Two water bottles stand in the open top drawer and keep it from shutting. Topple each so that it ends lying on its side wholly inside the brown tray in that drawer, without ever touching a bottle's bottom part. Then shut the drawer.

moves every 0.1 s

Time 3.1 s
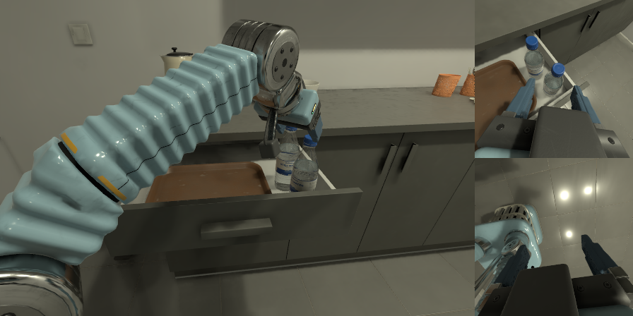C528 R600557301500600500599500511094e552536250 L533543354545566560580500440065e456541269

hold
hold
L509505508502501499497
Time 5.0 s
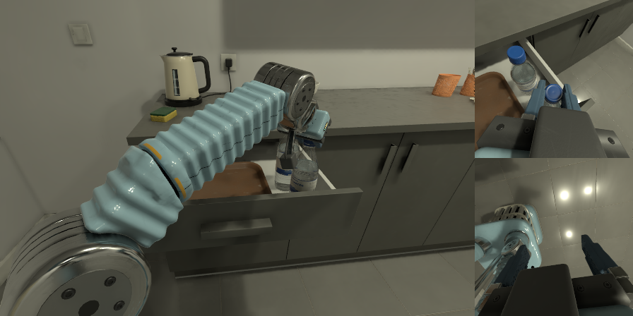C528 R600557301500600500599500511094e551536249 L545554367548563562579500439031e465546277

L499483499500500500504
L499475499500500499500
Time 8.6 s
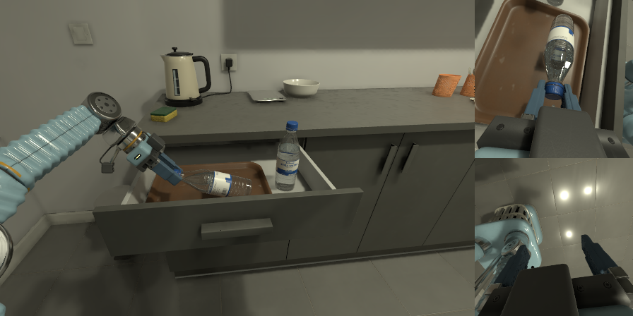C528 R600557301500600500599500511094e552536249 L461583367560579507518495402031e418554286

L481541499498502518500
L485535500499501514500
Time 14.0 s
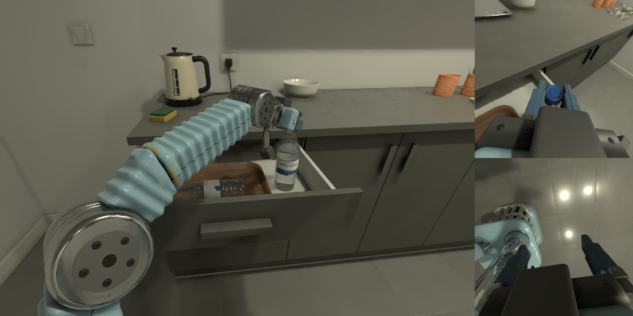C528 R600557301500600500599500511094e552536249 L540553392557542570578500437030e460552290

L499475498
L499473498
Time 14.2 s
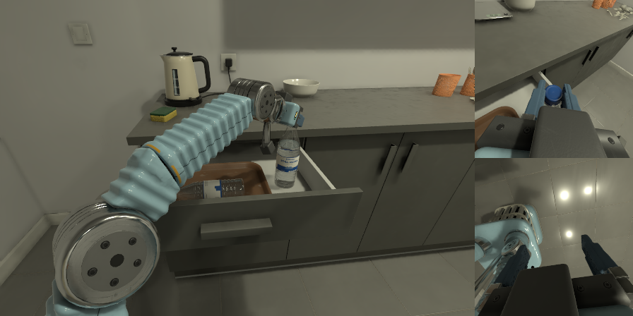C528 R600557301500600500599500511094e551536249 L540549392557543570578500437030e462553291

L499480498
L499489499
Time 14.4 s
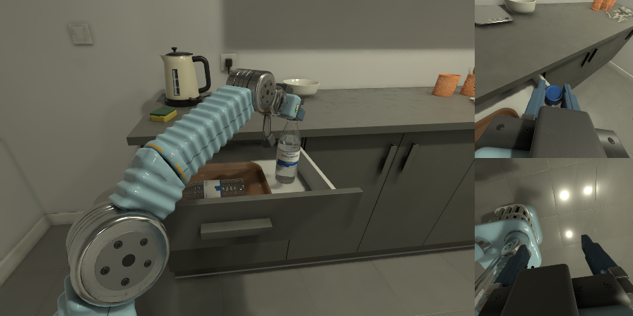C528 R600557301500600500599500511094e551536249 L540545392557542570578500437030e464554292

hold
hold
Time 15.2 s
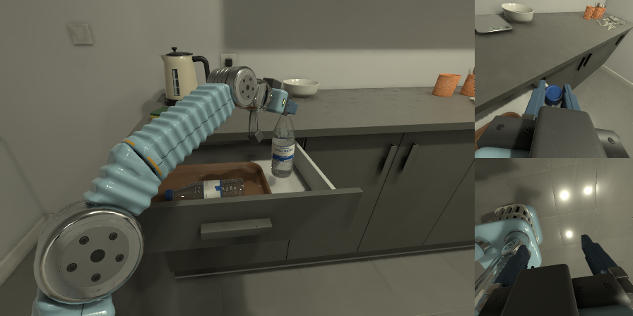C528 R600557301500600500599500511094e551536249 L533540392564535568573498432030e455552291

L450471503506512490500
L448483504507512490500
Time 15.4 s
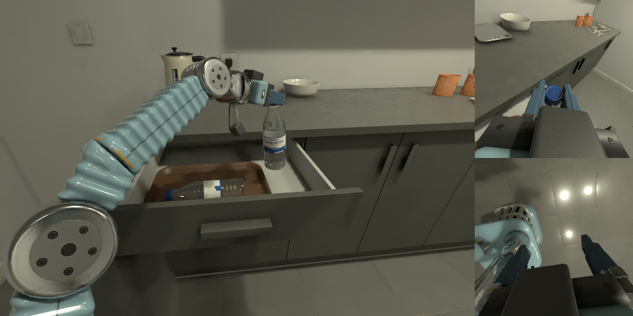C528 R600557301500600500599500511094e552536249 L524534393571529564568496427030e447553292

L447497504507511490500
L447508503506511490500
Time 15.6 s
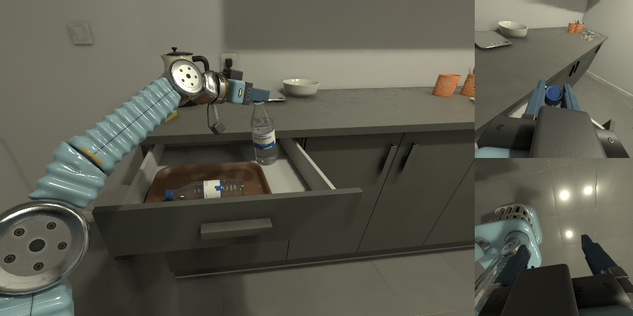C528 R600557301500600500599500511094e552536249 L514533394577521560562495422030e437554293

L451522502505510491500
L456533502505509492500
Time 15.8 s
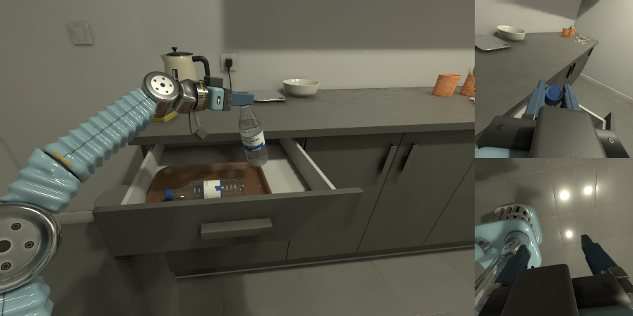C528 R600557301500600500599500511094e552536249 L505537394582515555556494418030e426557294

L466539500505508493500
L473536498504507494500
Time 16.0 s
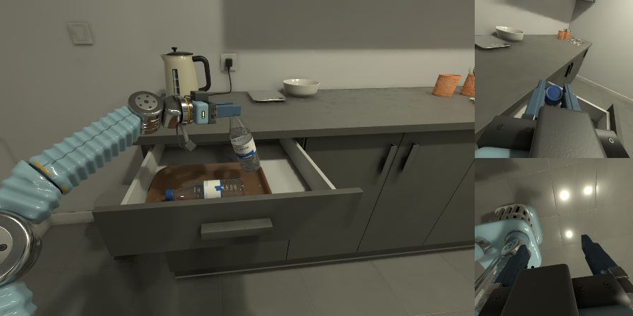C528 R600557301500600500599500511094e552536249 L500542395584511553553494416030e417562294

L475527494501507498500
L473518491498506502500
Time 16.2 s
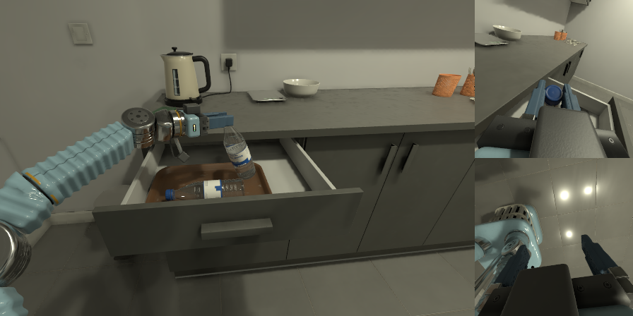C529 R600557301500600500599500511094e552536249 L494551394587507548549495413030e410566295

L469514487495506507500
L466517486494506512500
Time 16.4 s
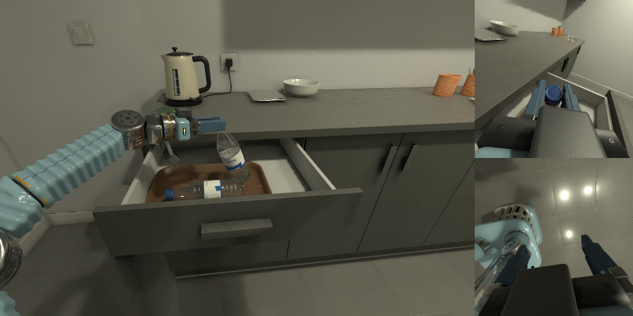C528 R600557301500600500599500511094e552536249 L490552393589509546546494411030e408566294

L464523487492507517500
L467526489492507519500
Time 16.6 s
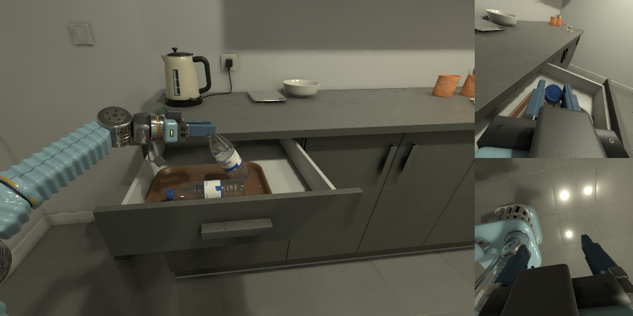C528 R600557301500600500599500511094e552536250 L483555390589517542543494410031e407565292

L471529491492507521500
L473528492493506521500
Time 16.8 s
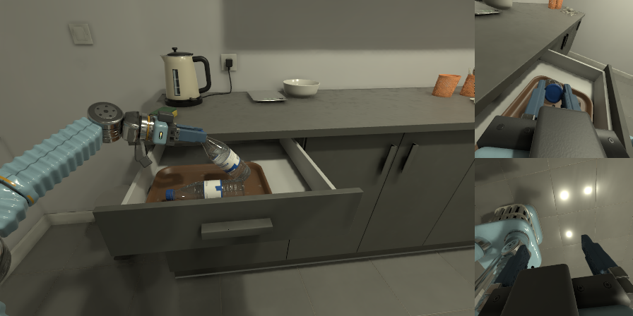C528 R600557301500600500599500511094e552536249 L476561388588532535538495408031e408565292

L475527493493506522500
L475527494493506522500
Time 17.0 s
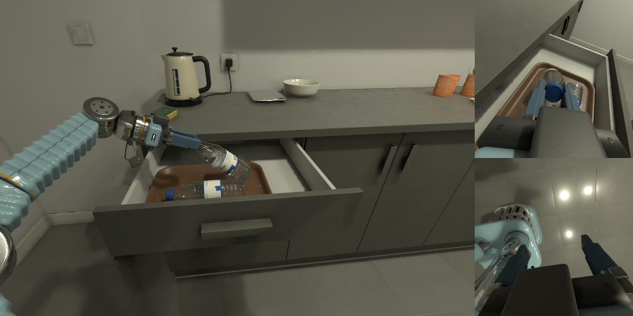C528 R600557301500600500599500511094e552536249 L471565386585544530535496406031e410565294

L477528495494505523500
L478529496496505523500
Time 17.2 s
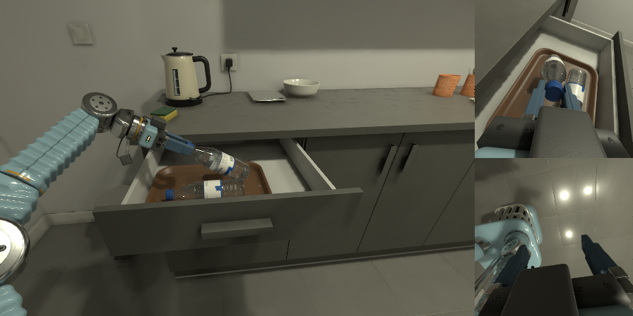C528 R600557301500600500599500511094e552536249 L466570385579556525532496405031e413566296

L479531498497505523500
L479532500497505523500
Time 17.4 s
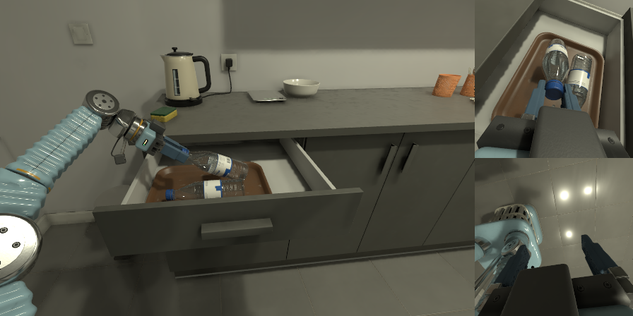C528 R600557301500600500599500511094e552536249 L462576385572566521529499404031e415566298

L479535502498504523500
L480536502499503523500
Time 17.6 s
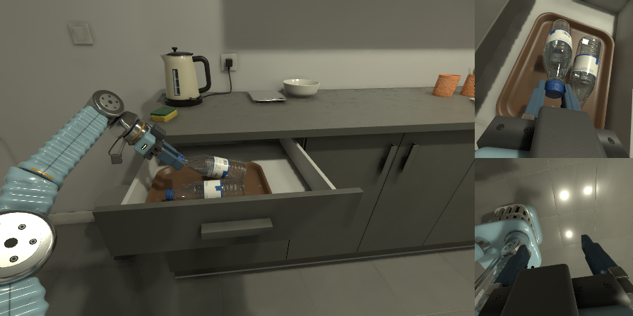C528 R600557301500600500599500511094e552536249 L458582385563576518525501403031e418567301

L481537503501502521500
L483534503502501519500
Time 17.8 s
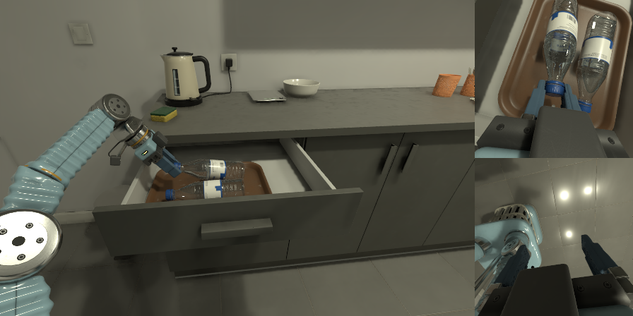C528 R600557301500600500599500511094e552536249 L455589386553583516523505403031e419567301

L486529503503500515500
L490521502503499511500
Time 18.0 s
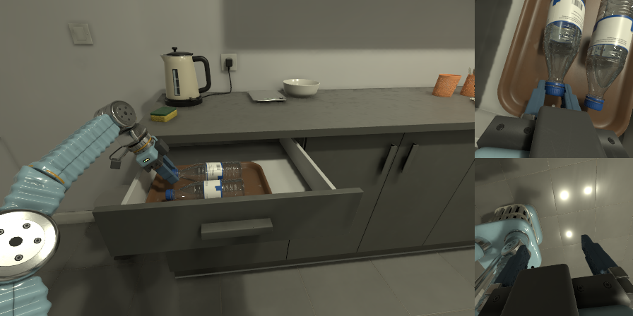C528 R600557301500600500599500511094e552536249 L452595387544588518522509403031e418566300

L495512500502499507500
hold
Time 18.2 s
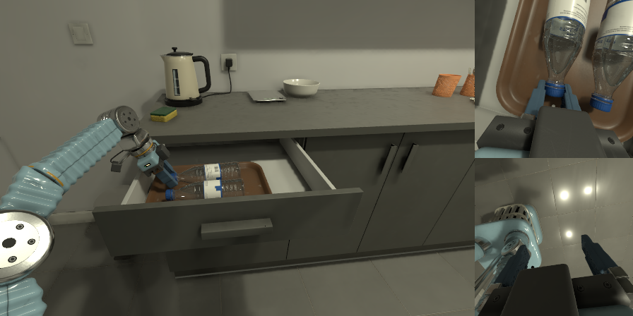C528 R600557301500600500599500511094e552536249 L451598387541589519522511403031e417565298

L499500499
hold
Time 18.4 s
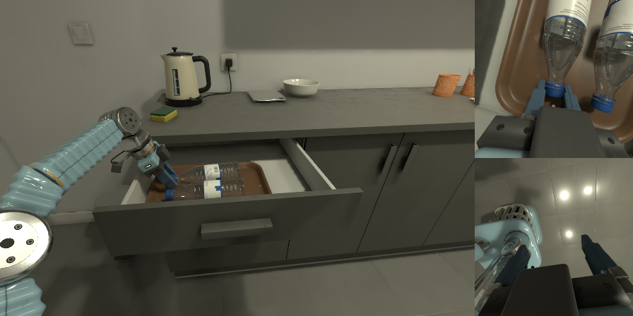C528 R600557301500600500599500511094e552536249 L451599387539590520522512403030e417565298

hold
hold
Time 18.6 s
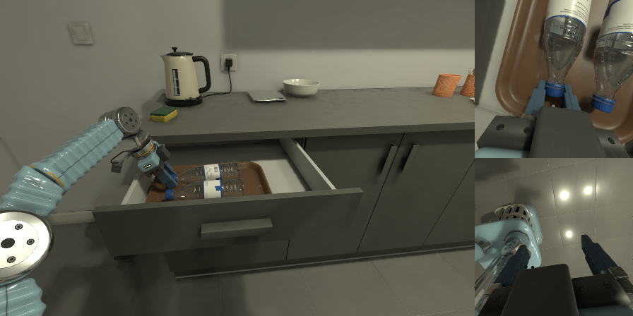C528 R600557301500600500599500511094e552536249 L451599387539590520522512403030e417565298

L500498499500500500514
hold
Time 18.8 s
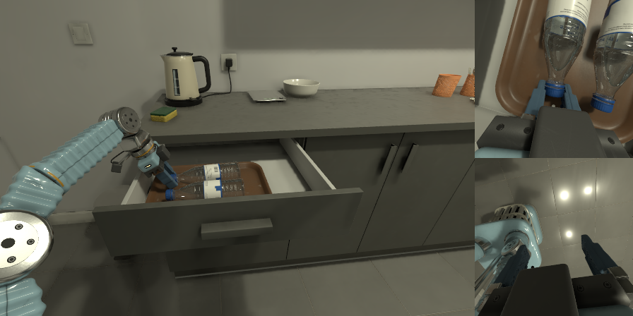C528 R600557301500600500599500511094e552536249 L451599387539590519522511403031e417565298

hold
hold
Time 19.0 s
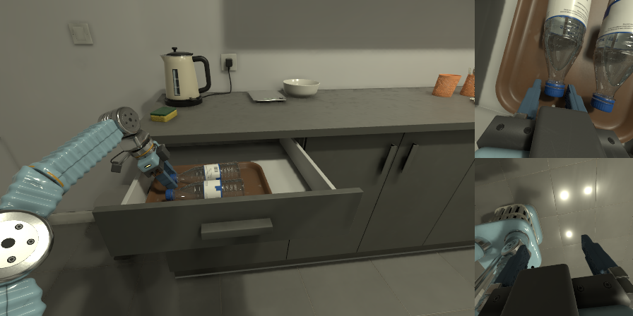C528 R600557301500600500599500511094e552536249 L451599387539590519522511403044e417565298

R498500500501500500489 L500497499
R489506506504500501500 L497488497
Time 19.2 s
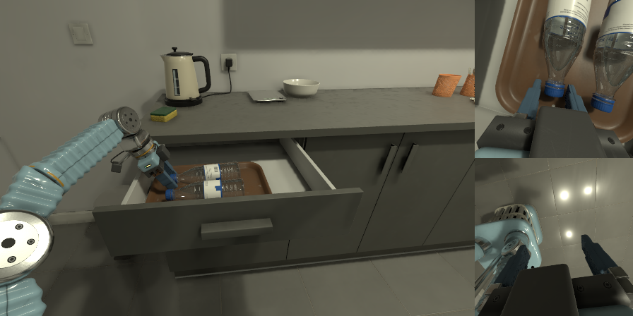C528 R600557301500600500599500511089e552536249 L451599387539590519522511403044e417565298

R478514514508499503479 L495476495500500500507
R466523523513498505500 L493465491
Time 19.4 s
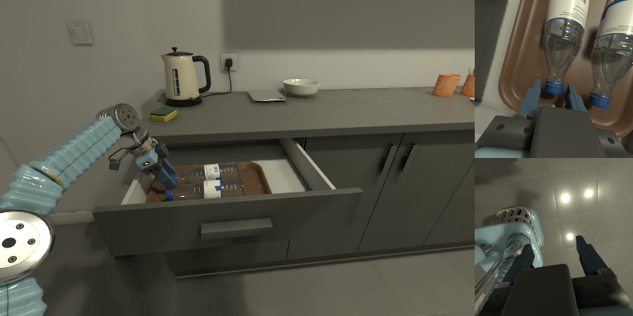C528 R597560303499600504599501512069e549536247 L450595386539590519522511403050e418565298

R460528528516498507483 L493461487500500500511
R457530531519498508500e474504479 L496461476
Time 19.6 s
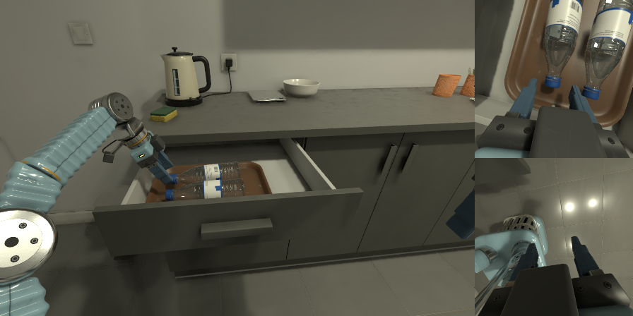C528 R590565308494599513599504513054e545536244 L449588384539590519522511403061e420564298

R457529532520498509484e476504479 L500463465500500500510
R457528533521498509500e479505479 L504463457
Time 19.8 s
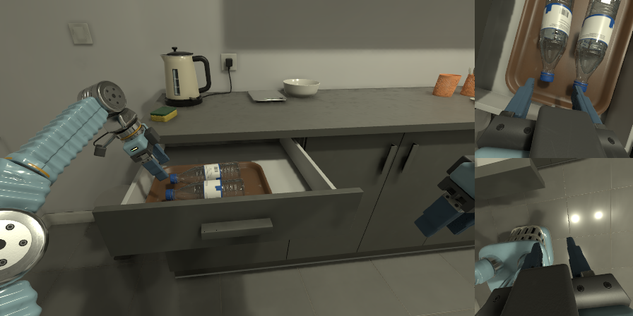C528 R582571314489596525599507515038e540537240 L449582379539590519522512403071e419560294

R458527532521498509483e484505478 L505462456500500500511
R457527532521498508500e488507477 L504459461
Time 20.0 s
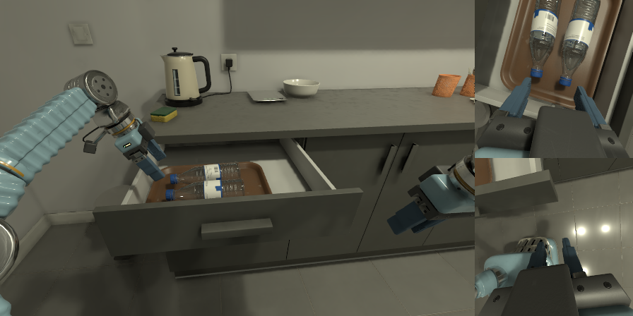C528 R574577321483591537598511518024e537538236 L449575371539590520522512403082e418555287

R457527531520498508485e492506478 L503455466499500500508
R457527530519498508500e497506481 L502455471
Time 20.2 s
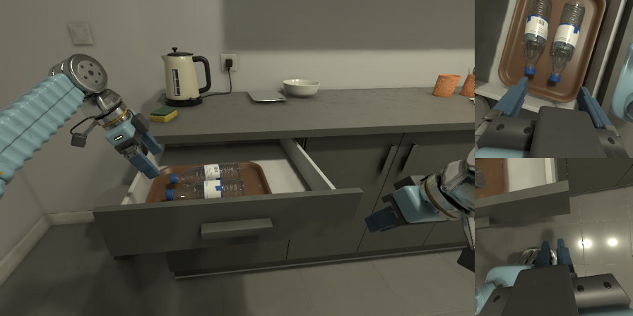C528 R566582327478585548597513520007e535539232 L450567364539590520522512403090e419552283

R461526528517498507493e503504485 L502459474500500500504
R470521524514498506500e508501492 L502469478
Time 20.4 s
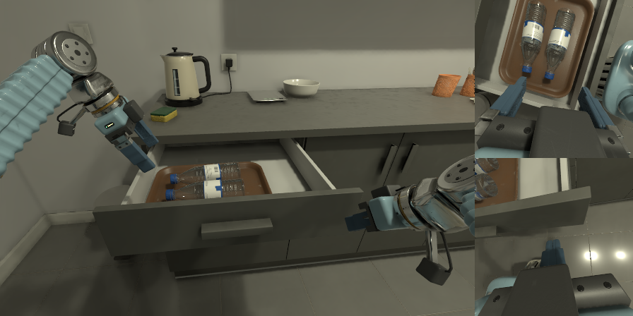C528 R558587332474578557596515523000e535540229 L450559359539590519522511403094e421551282

R481516520510499504500e512499498 L502478482
R491509513e509498501 L502487488
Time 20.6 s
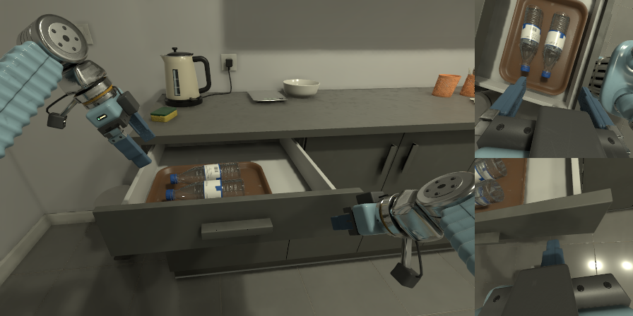C528 R554591336471573562595516525000e537540228 L450555356539590520522512403094e421550281

Re505499501
hold
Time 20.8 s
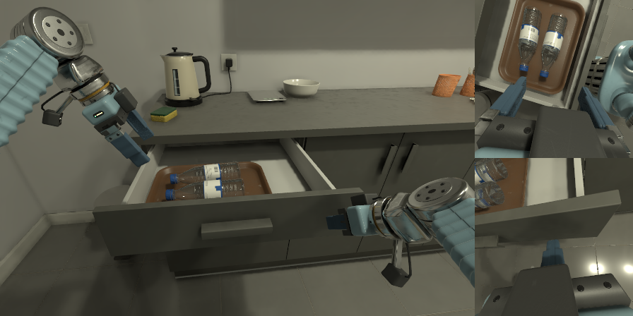C528 R553592338471572563595517525000e538539228 L451553355539590520522512403094e422549280

hold
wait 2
R501497499 L501499500
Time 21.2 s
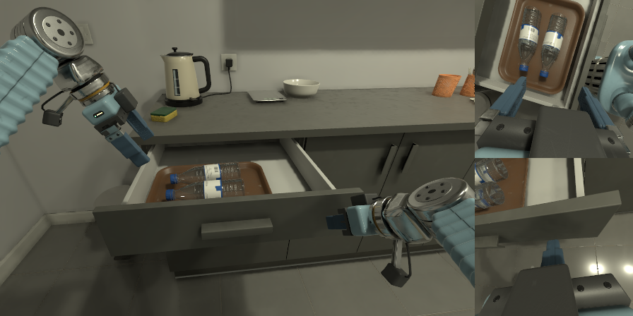C528 R553592338471572563595516525000e538539228 L451553354539590520522512403094e422549280

L502499500
hold
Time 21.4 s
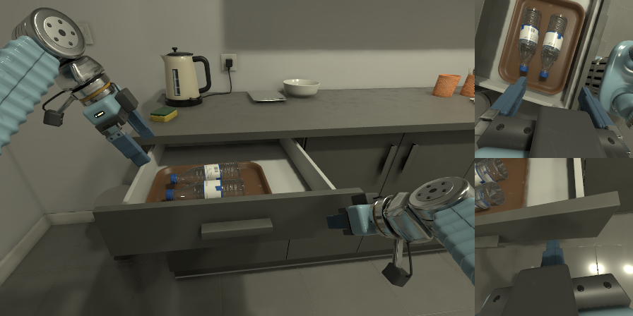C528 R553592338471572563595516525000e538539228 L451554355539590520522511403094e422549280

hold
hold
R500498504
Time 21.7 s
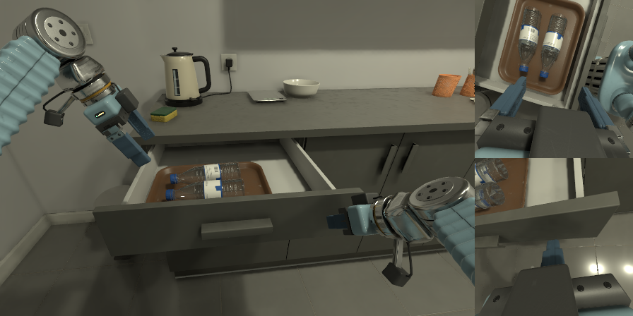C528 R553592338471572563595516525000e538539228 L451554355539590520522511403094e422549280

R499498508
R499499511
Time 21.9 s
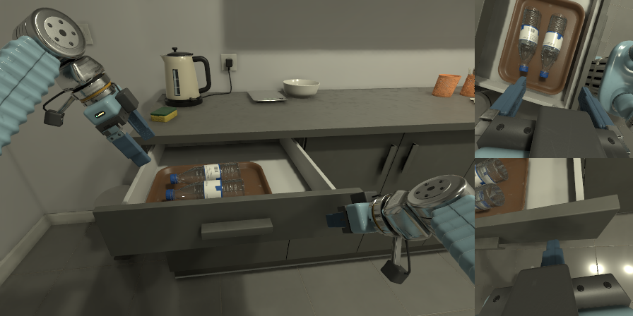C528 R553591339471572563595516525000e539539229 L451554355539590520522512403094e422549280

R498499511501499501500
R499499512
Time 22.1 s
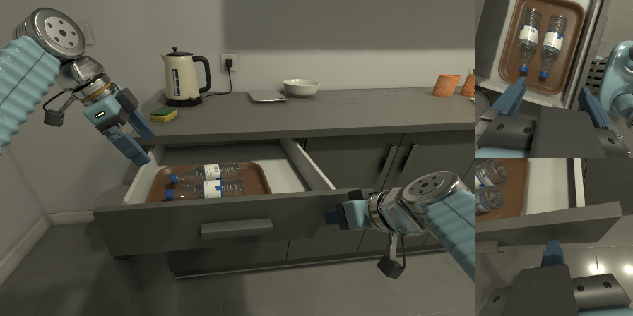C528 R553592341470572563595517526000e540538231 L451554355539590520522512403094e422549280

R499498512
R499498513502500500500
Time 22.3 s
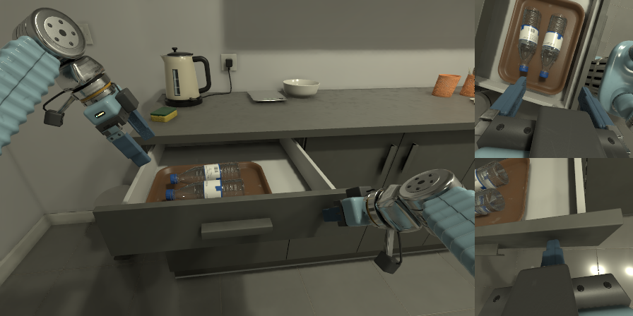C528 R553592344470571563595517526000e542538233 L451554355539590520522512403094e422549280

R498498517503500501500
R498498521504500501500e511497514
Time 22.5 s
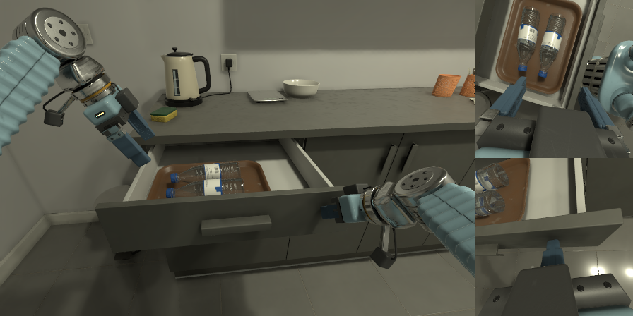C528 R552592347469570564595517527000e544537235 L451554355539590520522512403094e422549281

R498498523504499502500e514497516
R498498527505499502500
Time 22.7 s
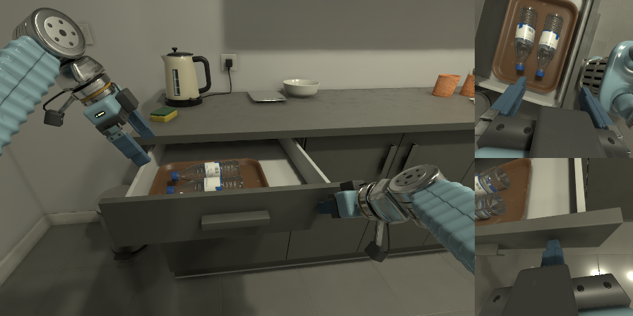C528 R552592351468569566595517527000e546537238 L451554355539590520522512403094e422549281

R497498529506499503500
R497498534507499503500
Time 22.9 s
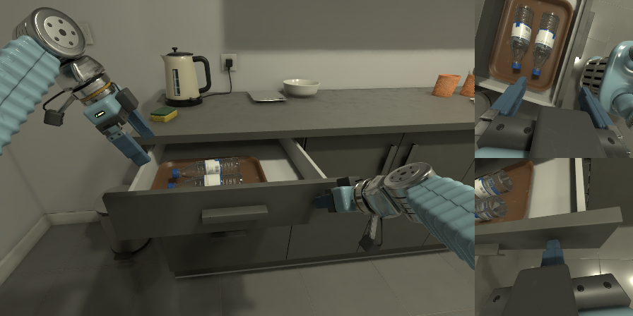C528 R551592356467566567594518529000e550536241 L451553355539590520522512403094e422550281

R497498537508499504500
R497498541510499505500
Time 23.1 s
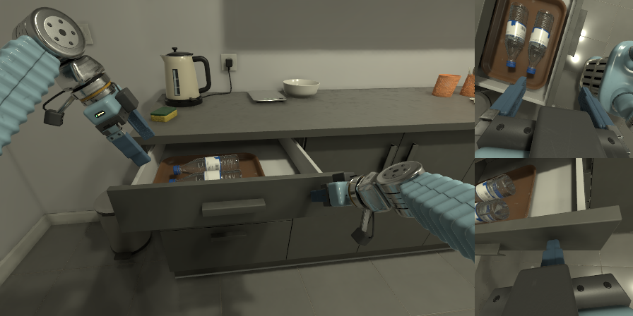C528 R551592363465562570593519530000e556536245 L451553355539590520522512403094e422549281

R496498543511498506500
R496498545511498506500
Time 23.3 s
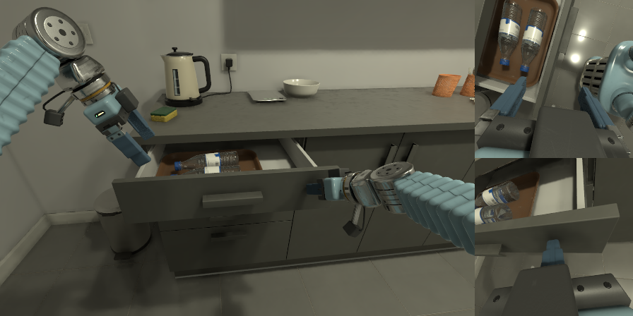C528 R550592371462556574592520533000e564537251 L451553355539590520522512403094e422549280

R496498545511498506500
R496498546511498506500
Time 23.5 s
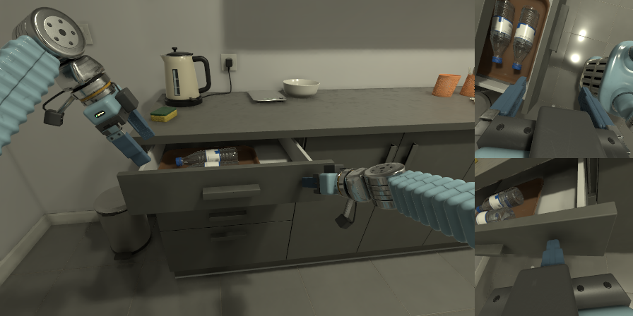C528 R549592379458549577591521536000e572539258 L451553355539590520522512403094e422549280

R496498545511498505500
R496497545511498505500
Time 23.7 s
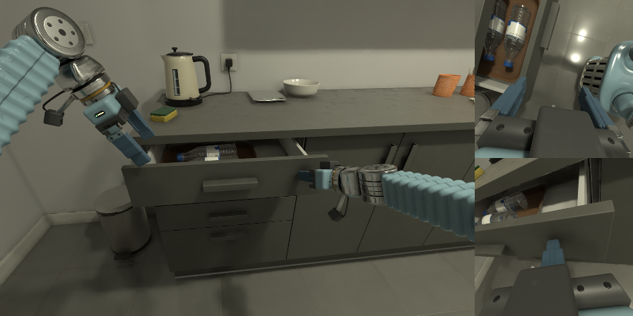C528 R548592388456542579590522539000e578542265 L451553355539590520522512403094e422549280

R496497544510498505500
R496497542509498505500e530527540
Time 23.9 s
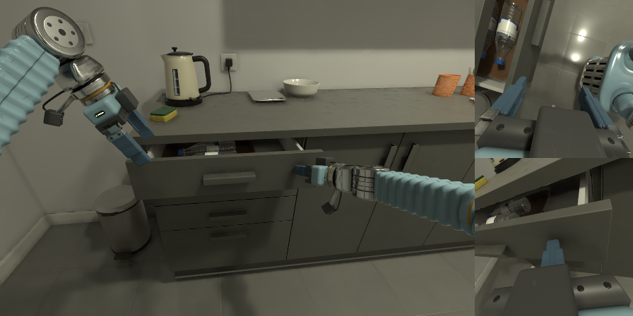C528 R547592396453535581588522541000e583546273 L451553355539590520522512403094e422549280

R496497539508498505500
R496498535506499504500
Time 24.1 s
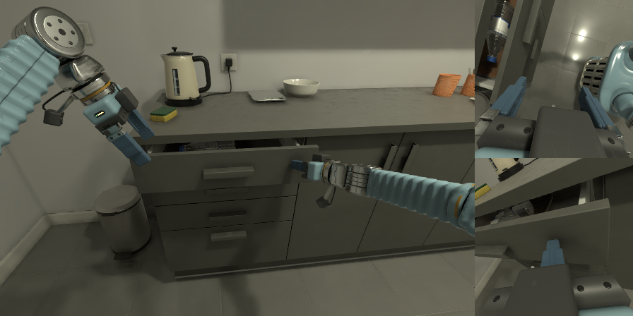C528 R546591404451529582587523544000e589551280 L451553355539590520522512403094e422549280

R496498532505499503500
R497498528
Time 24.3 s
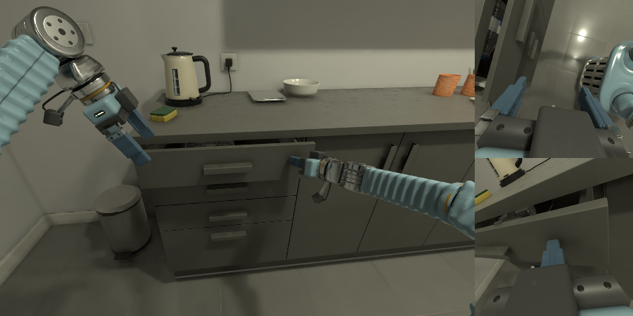C528 R546591410450525583586523545000e592556286 L451553355539590520522512403094e422549280

R497498524502499501500
R498498521
